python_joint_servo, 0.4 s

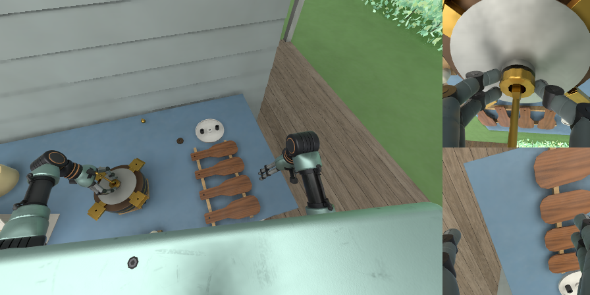R joints -9 10 119 10 -109 -85, 358 -270 246, 0 0 -100, 0 100 0, 126, tips 0 -75 146, 12 74 147, -12 74 147. L joints 8 38 63 61 -87 163, 415 446 171, -4 -41 -91, 100 4 -6, 36, tips 0 28 145, 12 -25 145, -12 -24 145. Torso joints 932. Base. Camera 120 -5 917, 50 -5 -87, -10 -99 0
right.servo_j([-0.159, 0.171, 2.074, 0.179, -1.908, -1.484])
right.gripper.move(0.126)
right.move_thumb(0.000, -0.075, 0.146)
right.move_index(0.012, 0.074, 0.147)
right.move_middle(-0.012, 0.074, 0.147)
left.servo_j([0.148, 0.668, 1.104, 1.072, -1.519, 2.851])
left.gripper.move(0.036)
left.move_thumb(0.000, 0.028, 0.145)
left.move_index(0.012, -0.025, 0.145)
left.move_middle(-0.012, -0.024, 0.145)
torso.move(0.932)
base.move(0.000, 0.000, 0.000)

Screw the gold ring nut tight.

right.servo_j([-0.160, 0.171, 2.075, 0.180, -1.907, -1.483])
left.servo_j([0.328, 0.569, 0.946, 0.794, -1.702, 2.347])
left.gripper.move(0.017)
left.move_thumb(0.000, -0.005, 0.130)
left.move_index(0.012, -0.002, 0.138)
left.move_middle(-0.012, 0.001, 0.137)
